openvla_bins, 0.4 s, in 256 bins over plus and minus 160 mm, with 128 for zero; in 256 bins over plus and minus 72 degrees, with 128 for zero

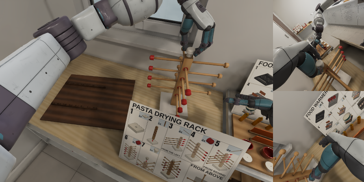R 425 35 573, -65 -23 73, 75 -5 66, 119, tips 22 -13 152, 30 130 154, 6 130 155. L 223 -173 544, 2 68 73, -79 -44 43, 26, tips 22 -35 153, 34 -85 155, 9 -78 154. Base. Head 17 48. Camera 685, 0 -67 -74

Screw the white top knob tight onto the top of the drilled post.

128 128 128 128 128 128 254 128 128 128 128 128 128 128 128 128 128 128 128 128 131 131 67 128 130 128 128 126 128 128 126 128 128 128 128 128 128
